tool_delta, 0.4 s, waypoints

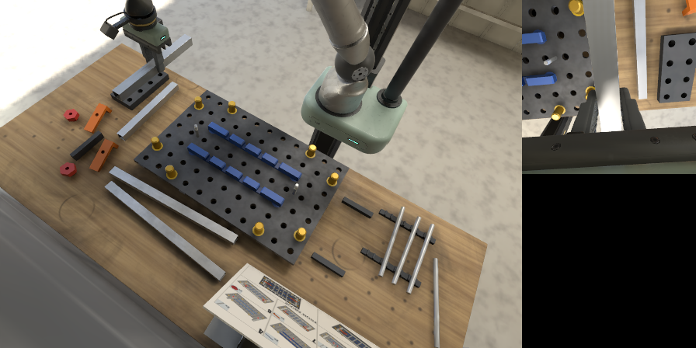R -245 569 645, -1 100 0, -84 0 54, 25. Base. Camera 807, 6 87 49, 100 -7 0

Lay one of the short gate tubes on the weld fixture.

R517426516501499500475 B500501500
